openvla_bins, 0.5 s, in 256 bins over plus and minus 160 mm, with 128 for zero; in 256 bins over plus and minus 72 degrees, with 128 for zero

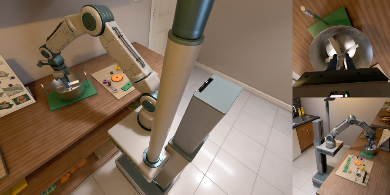R -500 -88 827, -7 67 74, -21 -74 64, 27. Base. Camera 678, 6 -67 -74

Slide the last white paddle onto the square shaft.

128 128 128 128 128 128 97 128 128 128
